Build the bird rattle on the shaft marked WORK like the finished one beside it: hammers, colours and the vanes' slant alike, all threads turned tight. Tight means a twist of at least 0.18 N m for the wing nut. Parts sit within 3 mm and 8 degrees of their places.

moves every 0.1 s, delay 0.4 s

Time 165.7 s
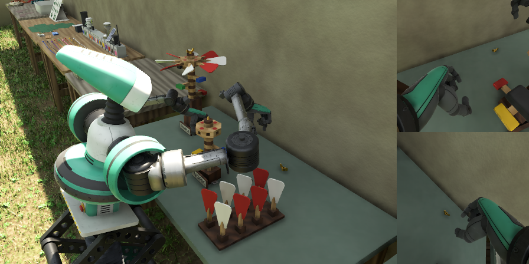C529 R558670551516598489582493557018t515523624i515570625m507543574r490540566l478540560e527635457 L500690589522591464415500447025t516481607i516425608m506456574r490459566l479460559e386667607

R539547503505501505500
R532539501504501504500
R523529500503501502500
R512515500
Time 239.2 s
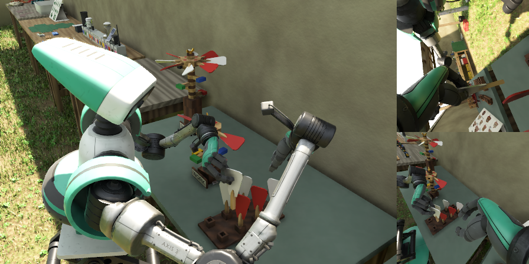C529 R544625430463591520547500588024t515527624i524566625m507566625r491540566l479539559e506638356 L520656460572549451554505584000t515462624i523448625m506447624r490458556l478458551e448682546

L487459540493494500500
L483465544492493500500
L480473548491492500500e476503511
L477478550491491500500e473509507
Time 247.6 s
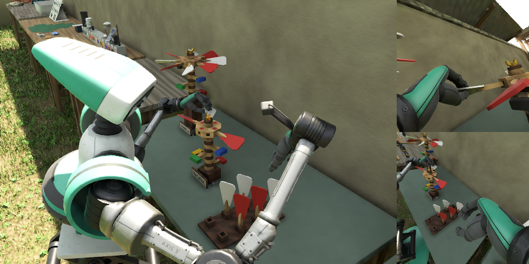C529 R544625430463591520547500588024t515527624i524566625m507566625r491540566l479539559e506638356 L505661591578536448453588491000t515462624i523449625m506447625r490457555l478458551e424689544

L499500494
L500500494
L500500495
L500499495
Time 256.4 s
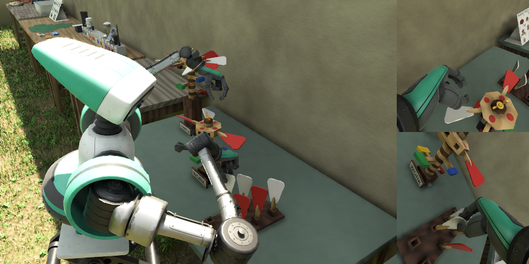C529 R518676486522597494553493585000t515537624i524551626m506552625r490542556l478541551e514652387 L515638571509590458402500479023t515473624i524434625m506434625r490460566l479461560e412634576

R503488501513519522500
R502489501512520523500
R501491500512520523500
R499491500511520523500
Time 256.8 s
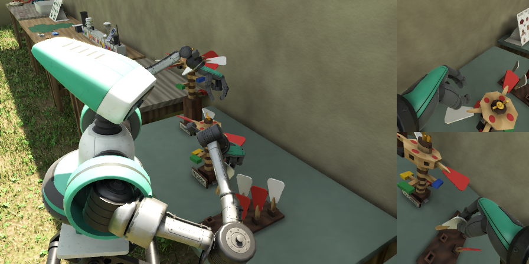C529 R518668490490598516576497565000t515537624i524551626m506552625r490542556l478542550e512657387 L515638572509590458402501479023t515473624i524434625m506434625r490460566l479461560e412634576

R499492499511520523500e491518500
R498493499510520523500e489519500
R496495499510520523500
R494494500510520522500
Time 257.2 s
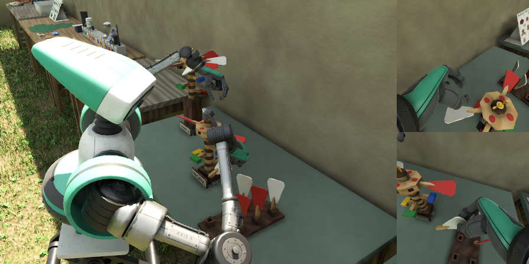C529 R518664491469588537589512544000t515537624i524551626m506552625r490542556l478542550e510661387 L515638572509590458402500479023t515473624i524434625m506434625r490460566l479461560e412634576

R492497500510521522500
R492498500509521523500
R489499502509521523500
R486501504509522522500e481522507
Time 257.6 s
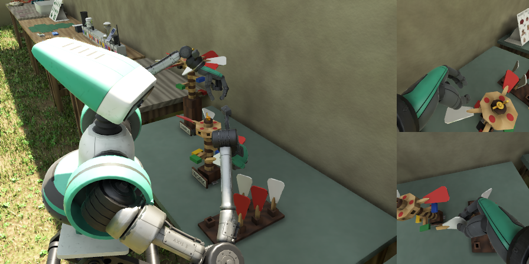C529 R517660492457564564589541518000t515537624i524551626m506552625r490542556l478542550e504670387 L515638572509590458402501479023t515473624i524434625m506434625r490460566l479461560e412634576

R481504506508523522500e477525510
R477508509508522521500
R475510512507518518500
R477511512505514513500t502513495i498493497m500496498r499501500
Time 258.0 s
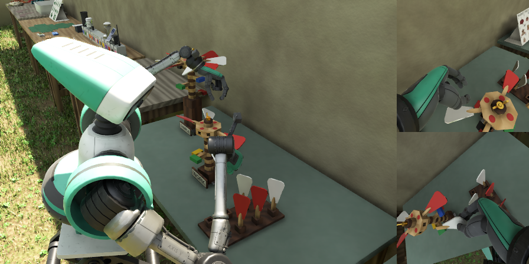C529 R513658493464539585574567500000t515537624i524551626m506552625r490542556l478542550e497679388 L515638571509590458402500479023t515473624i524434625m506434625r490460566l479461560e412634576

R486507508503508507500
R495503503
R499500500500500501500
hold
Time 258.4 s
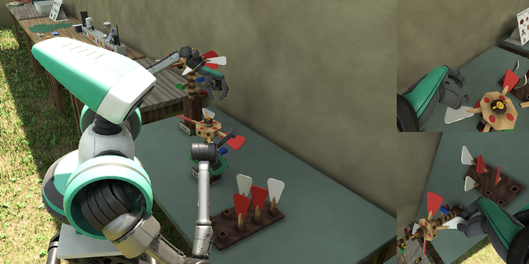C529 R504661498483520596551586491000t515537624i524551626m506552625r490542556l478542550e487687393 L515638572509590458402501479023t515473624i524434625m506434625r490460566l479461560e412634576

hold
hold
R501501502500499501500
R503501503500498502500e507496499
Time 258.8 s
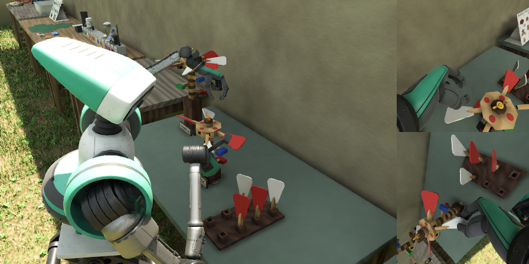C529 R502662500487518597547588490000t515537624i525550625m507552625r490543556l478542550e486688393 L515638572509590458402500479023t515473624i524434625m506434625r490460566l479461560e412634576

R504501504500498502500e510493497
R505501504500498503500e509493498
R504501503e506495500
R503501504499499502500e503498502
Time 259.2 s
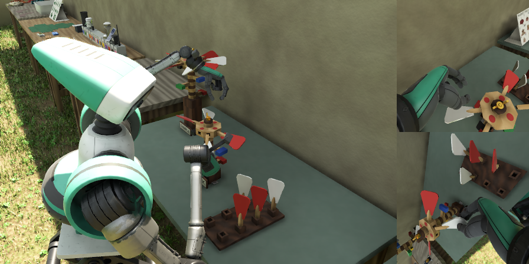C529 R502663500486518597546588490000t515537624i525550625m507552625r490543556l478542550e486688394 L515638571509590458402501479023t515473624i524434625m506434625r490460566l479461560e412634576

R501500505e501499505
R500499505500500500500e501499504
R499500505e504498502
R500499505e507495500
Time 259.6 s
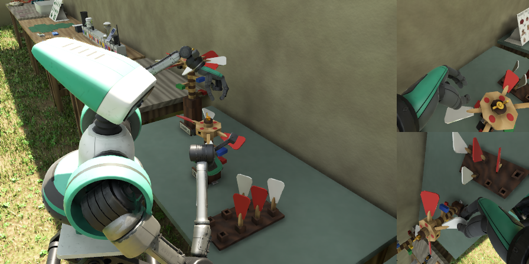C529 R504663502482518597542590491000t515537624i525550625m507552625r490543556l478542550e490686393 L515638571509590458402500479023t515473624i524434625m506434625r490460566l479461560e412634576

R500500505e508494500
R500500505t503513496m499495498e507494500
R500500505e505496502
R500500505
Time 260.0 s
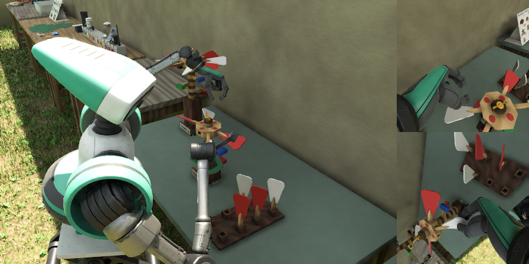C529 R504663504482518597542590491000t515537624i525550625m507552625r490543556l478542550e492684395 L515638572509590458402500479023t515473624i524434625m506434625r490460566l479461560e412634576

R500500505
R500499505
R500499506e503496503
R500499506e506494501
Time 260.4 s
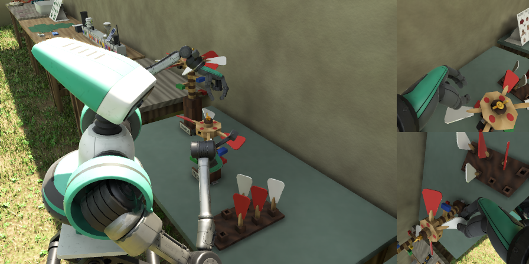C529 R504663507482518597542590491000t515537624i525550625m506552625r490543556l478542550e494683395 L515638571509590458402500479023t515473624i524434625m506434625r490460566l479461560e412634576

R500500505e507493500
R500500505e507494500
R500499505e507493500
R499499505e508493500
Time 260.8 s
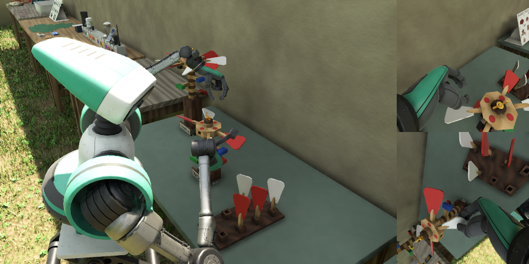C529 R504663509482518597542590491000t515537624i525551625m506552625r490543556l478542550e495681397 L515638572509590458402501479023t515473624i524434625m506434625r490460566l479461560e412634576

R499500505e507493500
R500500506e506493501
R500500500e499501500 L500500501
hold
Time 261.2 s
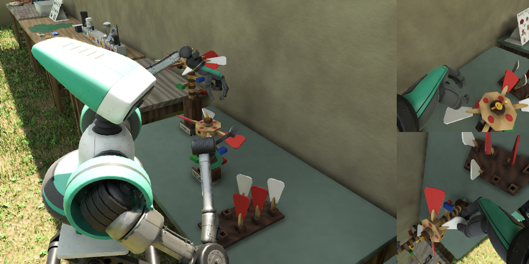C529 R504663511482518597542590491000t515537624i525550625m506552625r490543556l478542550e498678396 L515638571509590458402501479023t515473624i524434625m506434625r490460566l479461560e412634576

hold
hold
hold
hold
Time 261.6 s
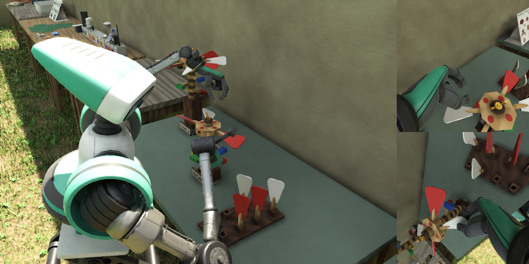C529 R504663512482518597542590491000t516537624i525551625m506552625r490543556l478542550e499677396 L515638572509590458402500479023t515473624i524434625m506434625r490460566l479461560e412634576

hold
R500500499
R500501497
hold
Rt502510497i498495498m500496498
Rt501503499i499498499m500499499
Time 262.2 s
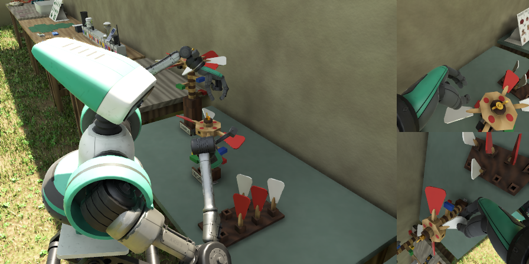C529 R504663512482518597542590491000t516537624i525551625m506552625r490543556l478542550e499678396 L515638572509590458402500479023t515473624i524434625m506434625r490460566l479461560e412634576

Rt500499500i500501500m500501500
Rt500499500i500501500m500501500
Rt500498500i500502500m500502500
Rt500498500i500502500m500503500
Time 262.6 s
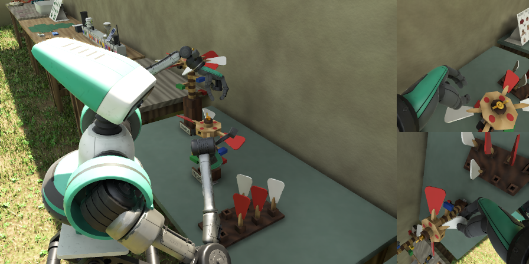C529 R504664511482518597542590491001t516536624i524551626m507553626r490543556l478542550e499678396 L515638572509590458402500479023t515473624i524434625m506434625r490460566l479461560e412634576

Rt500494500i500507500m500507500r500499501l500499501
Rt500490500i500514500m500512500r500497503l500499503
Rt500493500i499512500r500498506l501498506
Rt500497500l500500504
Rr500500503l500500502
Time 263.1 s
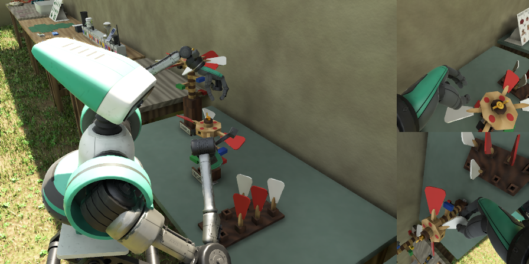C529 R504664511482518597542590491005t515534624i525553626m507555626r490543556l478542550e499678396 L515638572509590458402500479023t515473624i524434625m506434625r490460566l479461560e412634576

Rr500500502l500500502
R501499500r500500502
R510494500
R520488500r500500502l501500502
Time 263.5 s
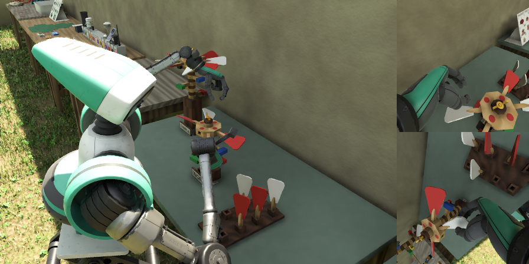C529 R504664511482518597542590491025t515527624i524566626m507567626r490540562l478540555e499678396 L515638572509590458402500479023t515473624i524434625m506434625r490460566l479461560e412634576

R527485500r500500502
R528483499499499499500
R526479494494494493500r500500501l500500501
R522476489488489488500t500499500i500501500l500499501
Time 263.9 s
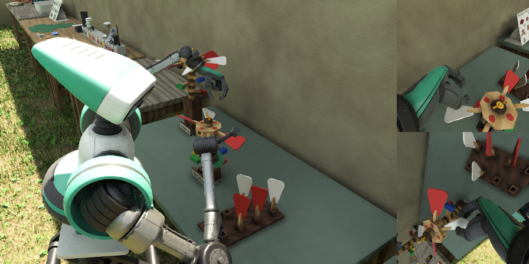C529 R507662511482518597542590491025t515527624i524566626m507567626r490540564l478540557e499677396 L515638572509590458402501479023t515473624i524434625m506434625r490460566l479461560e412634576

R516478486484485484500
R510483485482483483500
R506489486482483482500e514468506
R503492487482483482500e511472506
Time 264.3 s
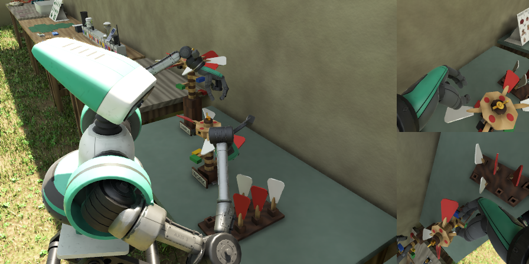C529 R518654509478525594549586488025t515527624i524566626m507567626r490540565l478540559e505670397 L515638572509590458402500479023t515473624i524434625m506434625r490460566l479461560e412634576

R501496488482482482500e510470505
R499498488481482482500e510463499
R498501488481483483500e509458497
R497503489482483483500e507460497
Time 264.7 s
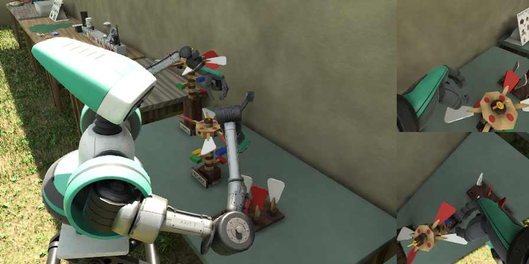C529 R522649502467555576572567482026t515526624i524567626m507567626r490540566l478539560e513655398 L515638572509590458402501479023t515473624i524434625m506434625r490460566l479461560e412634576

R495505489482482483500e504463499
R495506489482482483500e502463500
R494507490482482483500e500462500
R494510490481482484500e498468505
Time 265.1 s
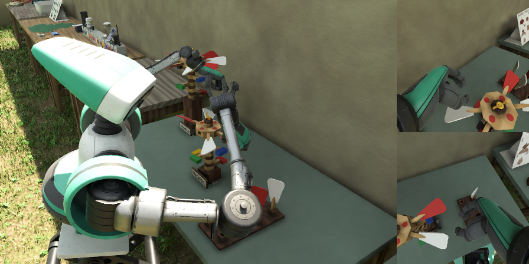C529 R521650496468582548590542488026t515526624i524567626m507567626r490540566l478539560e518640398 L515638572509590458402501479023t515473624i524434625m506434625r490460566l479461560e412634576

R493511490481482484500e497476508
R492513490482481483500e496475506
R492514490482481483500e495476508
R493515490482481484500
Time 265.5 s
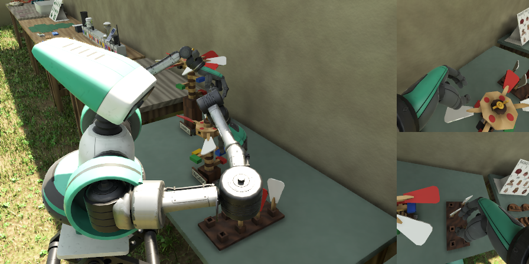C529 R519654490482597515598518505026t515526624i524567626m507567626r490540566l478539560e519624398 L515638572509590458402500479023t515473624i524434625m506434625r490460566l479461560e412635576

R492518490482482484500
R492519490482481484500
R493520490482481484500
R494522489483481484500
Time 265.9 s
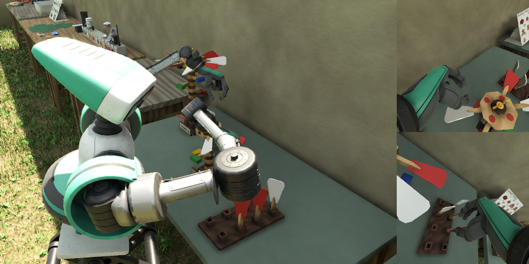C529 R517660484506599485595499530026t515526624i524567626m507567626r490540566l478539560e517613401 L515638572509590458402501479023t515473624i524434625m506434625r490460566l479461560e412634576

R495523489483481483500
R496525490483481484500
R498527491483481484500
R501529492484481484500
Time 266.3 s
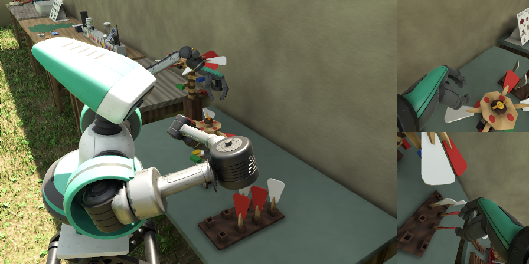C529 R515669479539584463579490560026t515526624i524567626m507567626r490540566l478539560e515608407 L515638572509590458402500479023t515473624i524434625m506434625r490460566l479461560e412634576

R504526493486483486500
R505521495489487490500e498507511
R503512497494493495500e501509504
Re502505499
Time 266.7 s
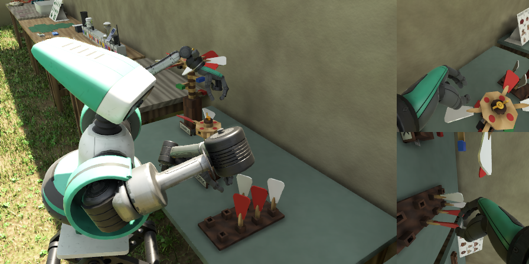C529 R516678475565564459560491580026t515526624i524567626m507567626r490540566l478539560e513606413 L515638572509590458402500479023t515473624i524434625m506434625r490460566l479461560e412634576

hold
hold
R499501500500500500500
hold
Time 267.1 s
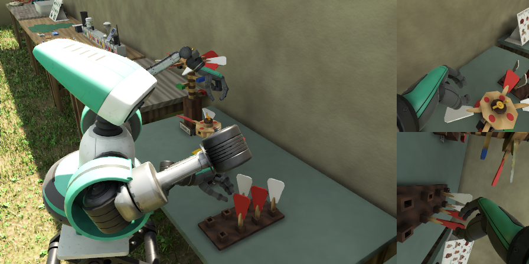C529 R518685473578550462545497589026t515526624i524567626m507567626r490540566l478539560e512608418 L515638572509590458402500479023t515473624i524434625m506434625r490460566l479461560e412635576

R506503498
R514507493
R520511490500499501500
R521512490
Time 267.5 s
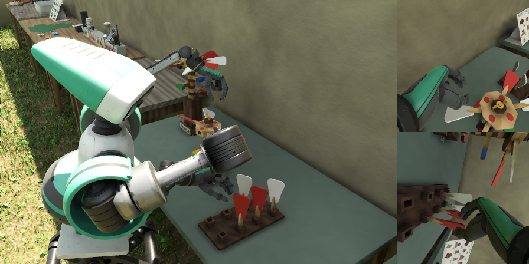C529 R518685473578550462546497589026t515526624i524567626m507567626r490540566l478539560e512608418 L515638572509590458402501479023t515473624i524434625m506434625r490460566l479461560e412634576

R515509493
R507504497
R501501500
hold
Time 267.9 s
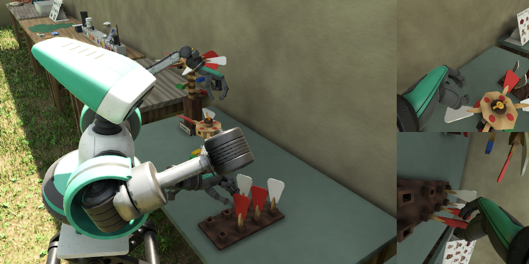C529 R525689470578551463545497589026t515526624i524567626m507567626r490540566l478539560e514607414 L515638572509590458402501479023t515473624i524434625m506434625r490460566l479461560e412634576

Rt500505500i500494500m500494500
hold
Rt500505500i500494500m500494500
Rt500504500i500494500m500494500
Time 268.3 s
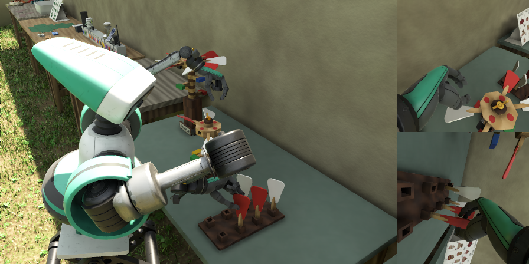C529 R527691469578551463545497589026t515526624i524567626m507567626r490540566l478539560e514608413 L515638572509590458402501479023t515473624i524434625m506434625r490460566l479461560e412634576

Rt499504500i500494500m500494500
Rt499504500i500494500m500494500
Rt500504500i500493500m500494500
Rt500505500i500494499m500494499
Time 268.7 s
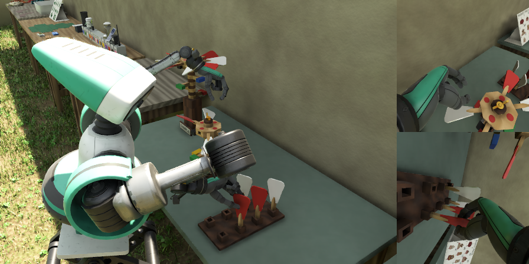C529 R527691469578551463545497589014t516531624i524561626m507560626r490540566l478539560e514608413 L515638572509590458402500479023t515473624i524434625m506434625r490460566l479461560e412634576

Rt500505500i500495499
Rt500502499m499498499
Rt501507497i499496499m499497498r500500499l501500499
Rt501512496i498494498m499495497r500500497l501500497
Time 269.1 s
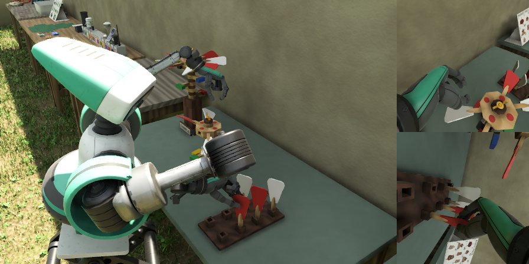C529 R527691469578551463545497589003t515536624i524554626m507553626r490540566l478539560e514608413 L515638572509590458402500479023t515473624i524434625m506434625r490460566l479461560e412634576

Rt501514495i498493497m500494497
R500499500r500500497
R500497500r500500497l501501497
R500493500
R500490499r500500497
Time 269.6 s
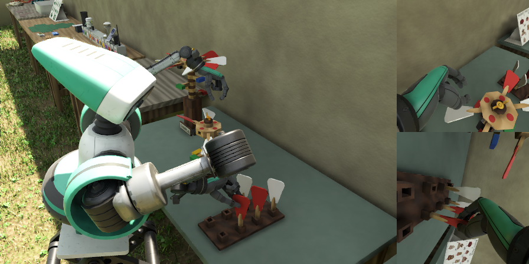C529 R527691469578551463545497589000t515537624i524552626m506551625r490540563l479539557e514608413 L515638572509590458402500479023t515473624i524434625m506434625r490460566l479461560e412634576

R500487499r500501497l500500498
R499485500
R499483500r500501497l500500498
R500486500
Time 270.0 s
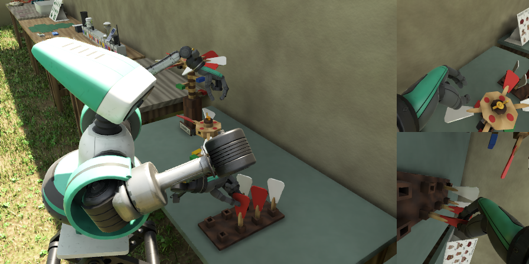C529 R527689469578551463545497589000t515537624i524552625m507551625r490540561l479540555e514607413 L515638572509590458402500479023t515473624i524434625m506434625r490460566l479461560e412634576

hold
R500498500r500501499l500501499
hold
hold
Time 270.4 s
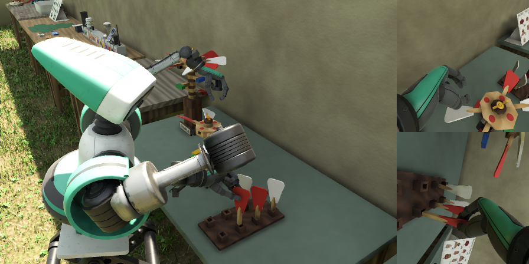C529 R527682469578551463545497589000t515537624i524551625m507552625r490541558l479540552e513602410 L515638572509590458402500479023t515473624i524434625m506434625r490460566l479461560e412634576

R501484499502503502500t502513496r499501499l500501499e501494487
R502467498505506505500e499487476
R499451496509510508500e497482467
R494443496512514511500
R486447498515518515500
